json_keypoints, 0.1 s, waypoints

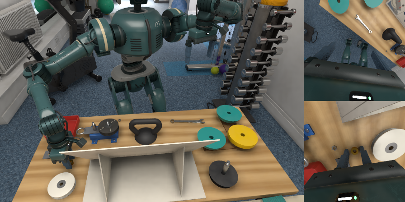R 424 -508 13, 1 0 -100, 92 -40 1, 33. L 404 103 311, 0 0 -100, 0 -100 0, 110. Base. Camera 935 -423 655, -68 38 -63, 49 87 0
{"right": {"points": [423.4, -508.3, 132.7, 400.0, -497.7, 12.5, 448.6, -518.7, 12.9]}, "left": {"points": [403.9, 103.2, 431.1, 404.0, 38.3, 311.1, 403.8, 168.3, 311.1]}, "base": [0.0, 0.0, 0.000]}

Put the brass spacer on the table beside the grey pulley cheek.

{"right": {"points": [424.3, -508.5, 167.5, 400.8, -497.3, 47.4, 449.5, -518.0, 47.6]}, "left": {"points": [404.1, 103.3, 431.2, 404.3, 38.3, 311.2, 404.1, 168.3, 311.2]}, "base": [-0.1, 0.1, 0.000]}
